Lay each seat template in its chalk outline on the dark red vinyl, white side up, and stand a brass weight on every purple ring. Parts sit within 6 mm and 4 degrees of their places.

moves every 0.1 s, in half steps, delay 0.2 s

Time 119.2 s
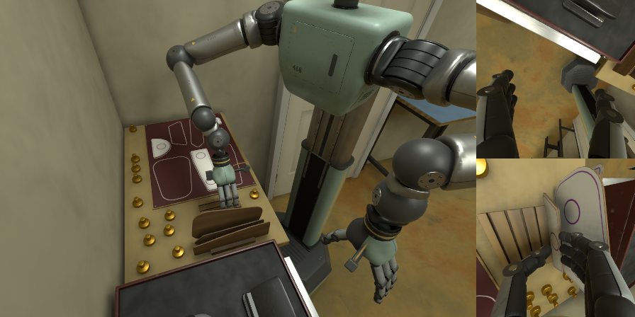C543 R495685386514590459529457415012t500485645i523514646m500514646r477515646e451593478 L569641316501600500437500578126t500576645i523426647m500426647r477426647e639548314

R502540502
R498524504
hold
R500500500
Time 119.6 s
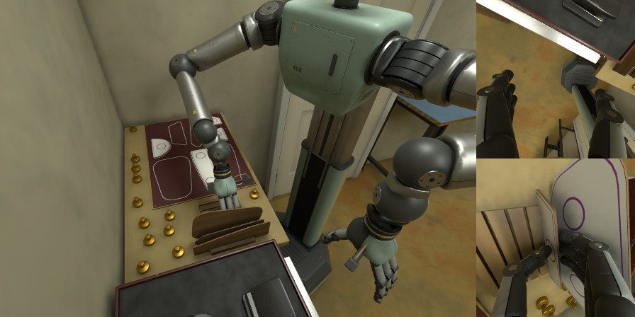C543 R495693384514590458529456415011t500485645i523514646m500514646r477514646e453597476 L569640317501600500437500578126t500576645i523426647m500426647r477426647e639548314

hold
Rr500500501
hold
Ri500501501r500501501
Rm500501501
hold
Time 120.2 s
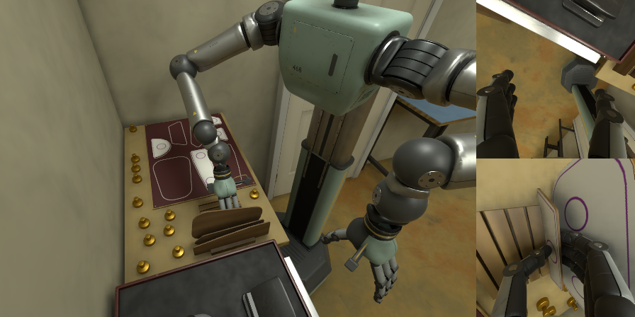C543 R495693384514590458529456415011t500485645i523513646m500513647r477513647e453597477 L569640317501600500437500578126t500576645i523426647m500426647r477426647e639548314

Ri500502500
Rm500501500
hold
Rt500501500i500499500m500498500r500497500
Rt500504500i500496500m500495500r500494500
Rm500495500
Rt500504500i500496500m500494499r500494499
Rt500504500i500495500m500494499r500495499
Rt500499500m500495500r500499500
Rt500501500i500498500m500499500r500499500
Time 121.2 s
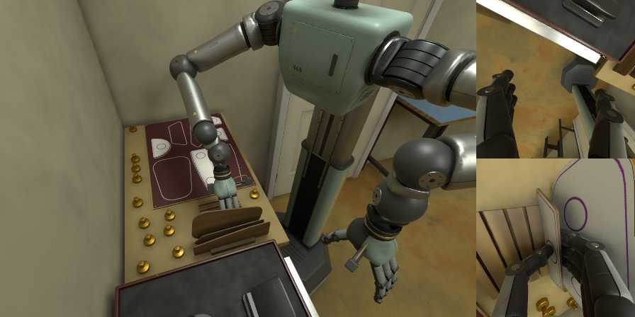C543 R495693384514590458529456415002t500488645i523508646m500508647r477508647e453597476 L569640316501600500437500578126t500576645i523426647m500426647r477426647e639548314

Rt500506498i500499499m500498499r500497499
Rt500511495i500497498m500496497r500494497
Rt500514494i500495498m500494497r500493497
R500492502i500495498
R500466502i500495498m500494497r500493497
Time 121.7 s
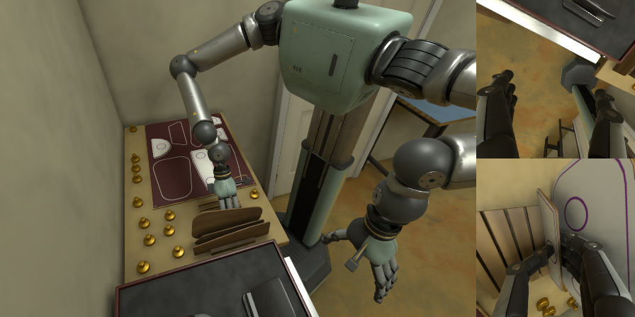C543 R495693384514590458529456415000t500489644i523507646m500507646r477507647e453597476 L569640317501600500437500578126t500576645i523426647m500426647r477426647e639548314

R495442511e485466509
R478440546500502500500e480456544
R460452582504506500500e482458580
R446466606508514501500e489462595
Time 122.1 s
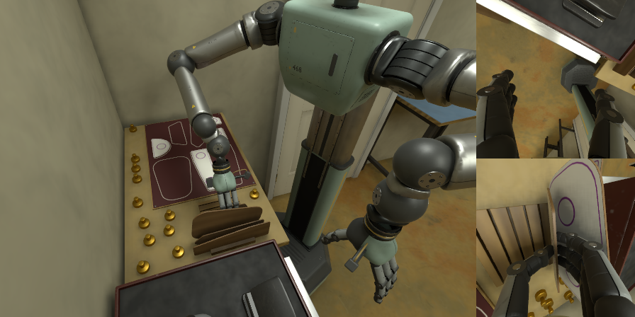C543 R493684388514590458529456415000t500490644i523507646m500506646r477506646e450591481 L569640316501600501437500578126t500576645i523426647m500426647r477426647e639548314

R444478612512522503500e496464589
R444488610515530505500e501464578
R442490608518534502500
R444492608520536502500
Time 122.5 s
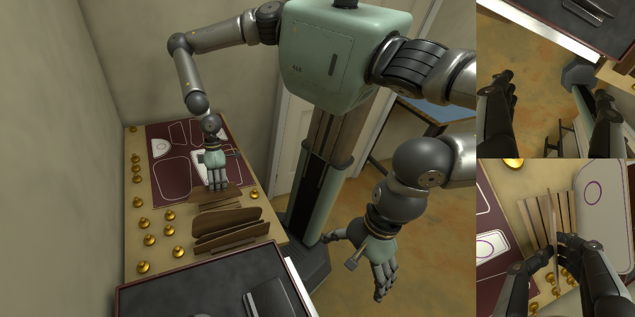C543 R481678411506593464515464408000t500490644i523507646m500506646r477506646e449583501 L569640317501600500437500578126t500576645i523426647m500426647r477426647e639548314

R444494608522540500500
R442496610524542498500
R442498608524542498500
R440500608524542496500e514474545
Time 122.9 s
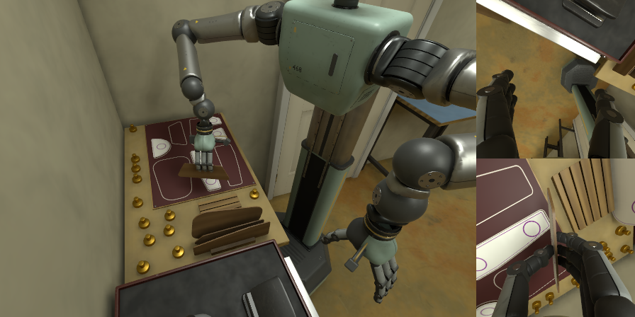C543 R468677435498598479487479403000t500490644i523507646m500506646r477506646e452577516 L569640317501600500437500578126t500576645i523426647m500426647r477426647e639548314

R440502610524544494500e516476543
R440504610523544490500e518482540
R442504608523544488500e515482535
R440506608521544488500
